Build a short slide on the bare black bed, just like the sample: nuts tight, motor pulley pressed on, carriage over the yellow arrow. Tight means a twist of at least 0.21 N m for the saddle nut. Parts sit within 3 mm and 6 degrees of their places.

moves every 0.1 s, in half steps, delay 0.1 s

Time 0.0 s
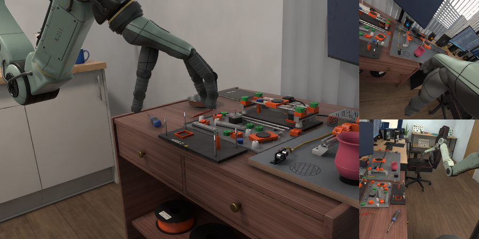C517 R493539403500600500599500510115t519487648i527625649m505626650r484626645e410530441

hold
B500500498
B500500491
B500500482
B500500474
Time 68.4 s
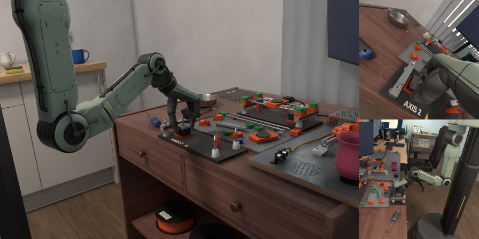C517 R498591523501600499580500560030t520522649i520591650m508552589r487549579e424561440

R500470500
R500454500
R500444500
R507448514497496498500t500504500i500496500
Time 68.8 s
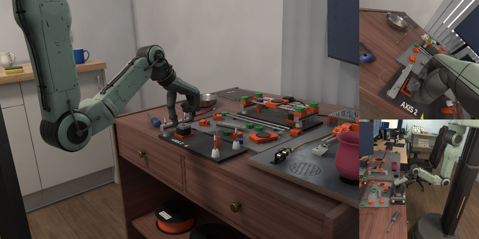C517 R498583523501600499580500560029t520522649i520590650m508552589r487549580e425561442

R520464535494488494500t500504499i500496499
R531488557491480492500t500512498i501488498m500500498r500500498
R539510570490476490500t500502500i500497500m500500501r500499500
R543524575491472489500t500503500i500497500m499500500r500499500
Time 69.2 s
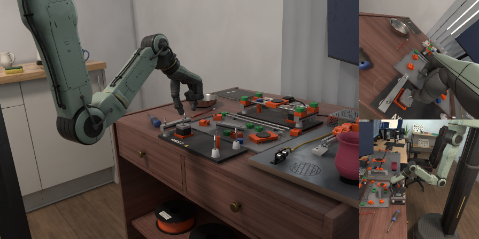C517 R503577532506600494573499568018t520530648i520582649m508552588r487549579e432561450

R542528577492472487500t500510498i501490498m500500498r500500498
R540528573490472486500t499499500i499502500m500500501r500501501
R538528569492474487500i499504501
R531528557494478491500r500500502
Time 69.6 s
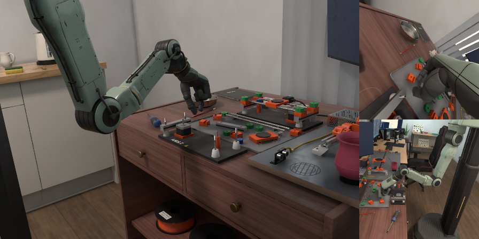C517 R513583548517598488557500582013t520534648i520579649m508552588r487549579e441559462

R520530538497486493500
R509526518499492494500
R504512505
R500504500
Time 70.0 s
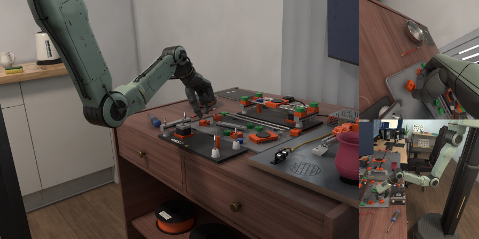C517 R517589555522597487549501587020t519529648i520584650m508552590r487548580e445557468

hold
hold
R500516500500502500500
R500532500500504500500t500502500i500498500
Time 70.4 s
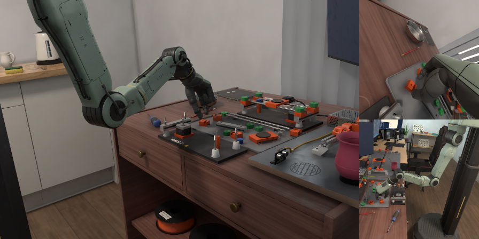C517 R517589555523597487549500587020t519529648i520584650m508552590r487548580e444557468

R500536500t501504500i501495499m500500499r500500499
R500528500t500501500i500498500r500500499
R500516500r499500500
Rt500499500r500500501
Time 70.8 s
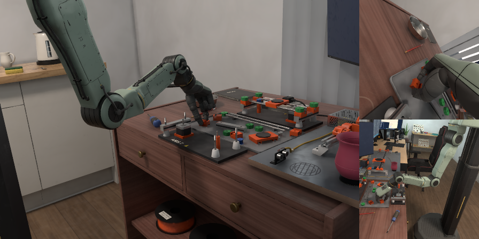C517 R517596555522597487550500586017t519531648i520581650m508552589r487548579e443557467

Rm500500501
Rt500501500i500497500
Rt501504500i501494500
Rt500504500i501494500
Rt500504500i501494500
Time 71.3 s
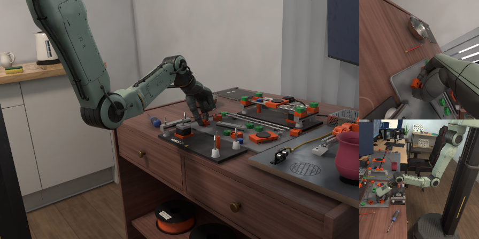C517 R517596555522597487550500586014t519532648i520578650m508552590r487548580e443557466

Rt500499500i500498499
Rt501506499i501492498m500500498r500500498
Rt501513497i502487496m500499496r500500496
Rt502518495i503485495
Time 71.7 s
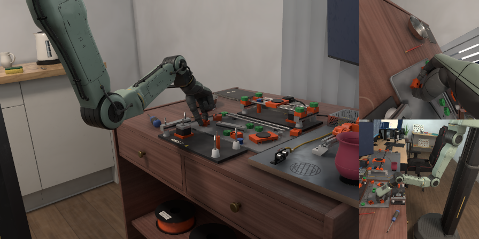C517 R517596555522597487550500586012t519532649i521576650m508552589r487548579e443557466

Rm500500496r500500496
Ri502484495m500500496r500500497
Rm500500496r500500497
Rm500500496r500500497
